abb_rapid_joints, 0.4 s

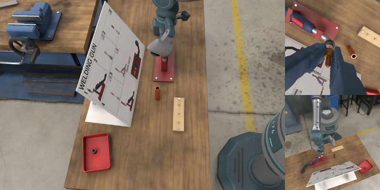R joints 15 36 78 0 67 -32, 641 -162 207, 0 1 -100, -29 96 1, 14. Torso joints 138. Base. Camera 568 440 928, 14 -47 -87, -98 -19 -6
MoveAbsJ [15.0,35.7,77.6,0.4,66.6,-32.1], vmax, fine, tool0;
g_MoveTo 13.6;
Set_torso [137.6];
Set_base [0.0,0.0,0.0];

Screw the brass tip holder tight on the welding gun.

MoveAbsJ [14.9,36.6,76.1,0.4,67.4,10.0], vmax, fine, tool0;
g_MoveTo 0.1;
